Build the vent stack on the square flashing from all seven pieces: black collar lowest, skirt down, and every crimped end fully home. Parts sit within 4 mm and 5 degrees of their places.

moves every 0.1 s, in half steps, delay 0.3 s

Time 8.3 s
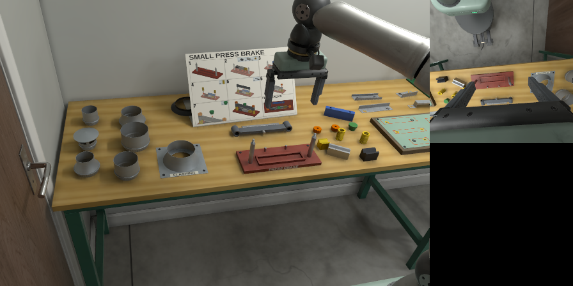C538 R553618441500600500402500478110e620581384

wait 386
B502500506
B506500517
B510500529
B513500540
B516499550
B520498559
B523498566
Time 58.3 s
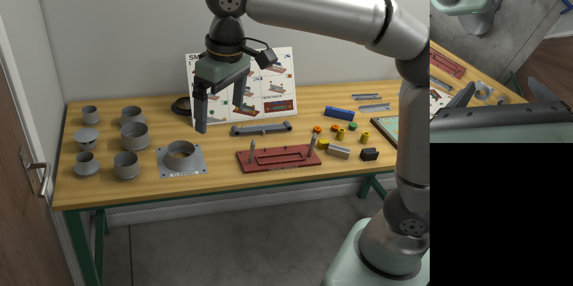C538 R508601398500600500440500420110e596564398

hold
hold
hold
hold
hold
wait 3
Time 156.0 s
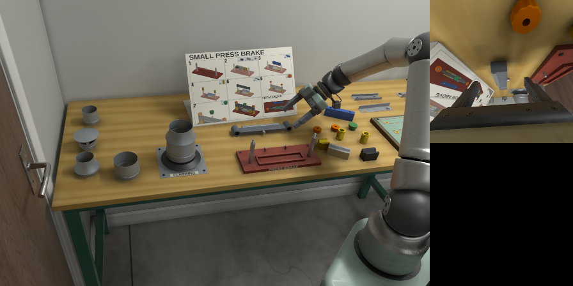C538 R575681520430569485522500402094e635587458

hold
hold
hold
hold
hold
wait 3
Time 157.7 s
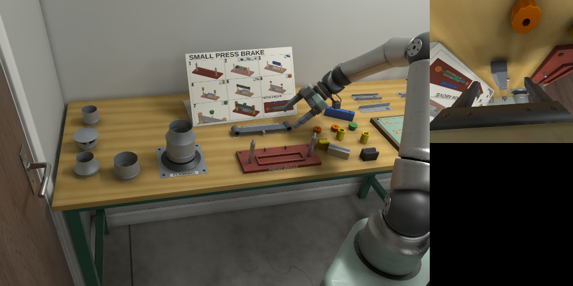C538 R575681520430569485522500402094e635587458

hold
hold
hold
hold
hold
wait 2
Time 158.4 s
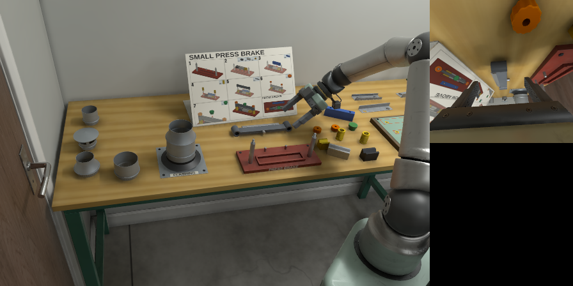C538 R575681520430569485522500402094e635587458

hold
R500514500500500500460
R500526503500500500460
R500536503500500500460
R501538501500500500489
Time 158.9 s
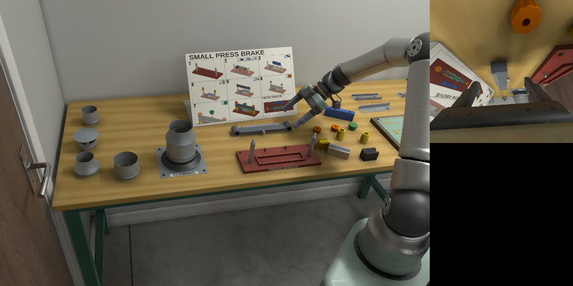C538 R575682520430569485522500402094e635588459

R501532501
R500522500
R500512500
hold
hold
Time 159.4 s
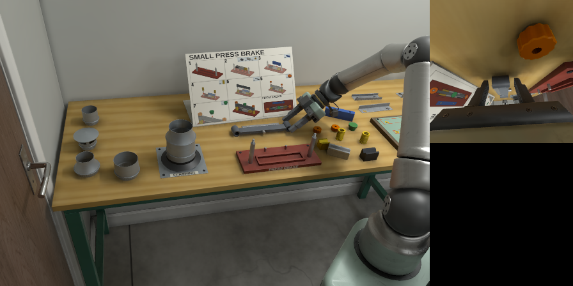C538 R575691520430569484522500402052e636592463

hold
hold
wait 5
R500500500500500500460
R500500500500500500460
R500500500500500500460
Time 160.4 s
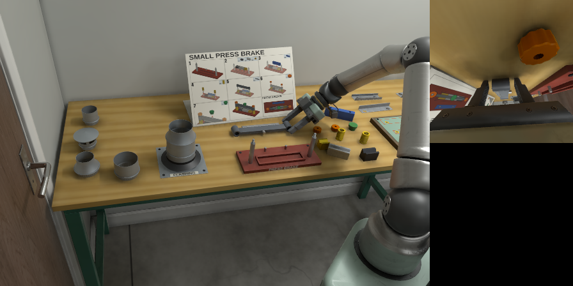C538 R575691520430569484522500402052e636592463

R500500500500500500490
R500500500500500500490
R500500500500500500490
hold
hold
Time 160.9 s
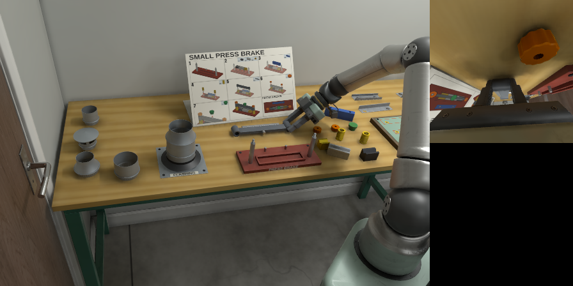C538 R575691520430569484522500402034e636592463

hold
R500496500
R500492500
R500488500
R500486500
R499484501
R497484500
hold
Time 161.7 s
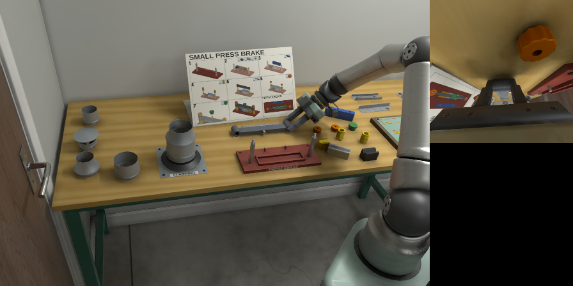C538 R575690520431571485522500402034e635591462

R500488500497500509500
hold
R500494500499500510500
hold
R501496499497500509500
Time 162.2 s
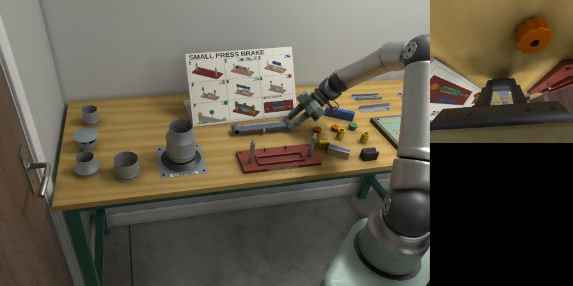C538 R575688520431571484522500402034e635590461

hold
hold
R500494500
hold
hold
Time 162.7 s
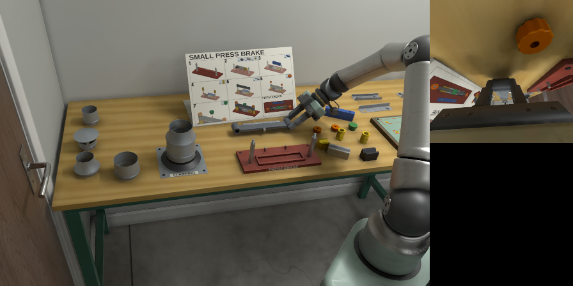C538 R575688520430570484522500402034e636591462

hold
hold
hold
hold
hold
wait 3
